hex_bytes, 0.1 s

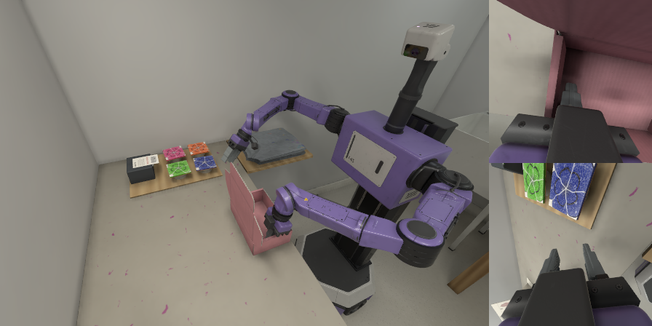R -60 630 843, -53 78 -32, 49 59 64, 47. L 114 725 485, -22 97 -10, -39 1 92, 0. Base. Camera 1562, 2 61 79, 100 -3 0

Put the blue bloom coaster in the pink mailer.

92182B85A84F8949707FD800800800800800800FFD800800800
